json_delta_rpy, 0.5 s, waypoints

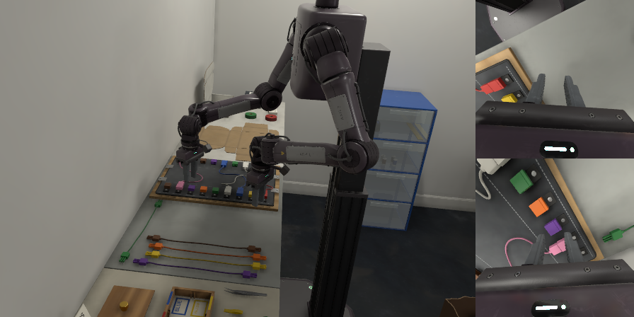R 479 -37 79, -1 -1 -100, 52 85 -1, 32. L 218 111 80, 0 -1 -100, 52 85 -1, 32. Base. Camera 274 1456 852, 2 -91 -42, -100 -4 6

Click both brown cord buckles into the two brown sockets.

{"right": {"position": {"x": 13.5, "y": 10.6, "z": 0.0}, "rotation": {"roll": 0.3, "pitch": -0.2, "yaw": 3.4}}, "left": {"position": {"x": 1.6, "y": 8.1, "z": 0.0}, "rotation": {"roll": 0.1, "pitch": -0.2, "yaw": 3.6}}, "base": {"forward": 0.1, "left": 0.5, "turn_left": 0.0}}
